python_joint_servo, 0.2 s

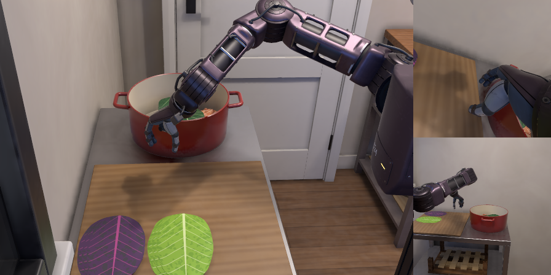R joints 110 29 -122 93 70 -69 98, 589 -138 124, -3 1 -100, 88 -47 -3, 52, tips 12 7 104, 20 71 105, 6 72 105, -8 34 55, -18 33 50. Torso joints 622. Base. Camera 449 800 763, 3 -84 -55, -100 -5 2
arm.servo_j([1.920, 0.507, -2.132, 1.621, 1.214, -1.201, 1.714])
arm.gripper.move(0.052)
arm.move_thumb(0.012, 0.007, 0.104)
arm.move_index(0.020, 0.071, 0.105)
arm.move_middle(0.006, 0.072, 0.105)
arm.move_ring(-0.008, 0.034, 0.055)
arm.move_little(-0.018, 0.033, 0.050)
torso.move(0.622)
base.move(0.000, 0.000, 0.000)

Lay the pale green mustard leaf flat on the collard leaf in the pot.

arm.servo_j([1.869, 0.377, -2.108, 1.600, 1.212, -1.239, 1.828])
arm.gripper.move(0.051)
arm.move_thumb(0.013, 0.007, 0.104)
arm.move_middle(0.005, 0.072, 0.105)
arm.move_little(-0.017, 0.033, 0.050)
torso.move(0.623)
